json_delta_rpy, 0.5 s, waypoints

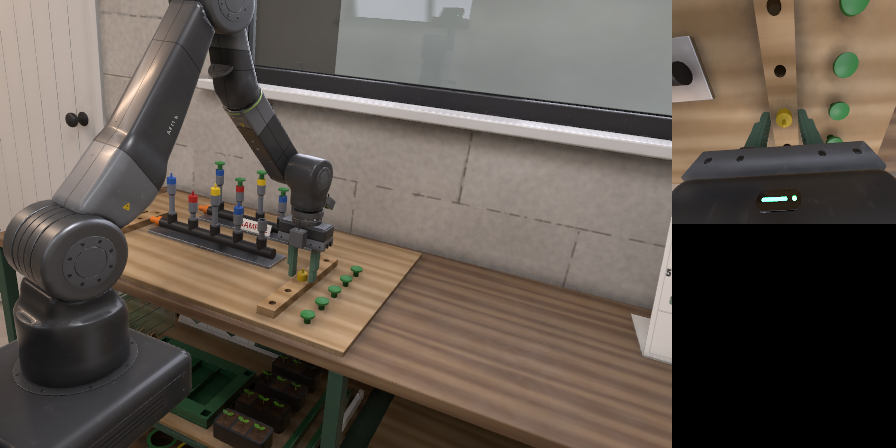R 502 -149 45, 0 0 -100, -1 -100 0, 39. Base. Camera -348 -562 508, 87 36 -34, 41 -91 10

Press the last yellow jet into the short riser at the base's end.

{"arm": {"position": {"x": 0.0, "y": -0.2, "z": 1.3}, "rotation": {"roll": 0.2, "pitch": 0.4, "yaw": 0.0}, "grip": 0.00}, "base": {"forward": 0.0, "left": 0.1, "turn_left": 0.0}}
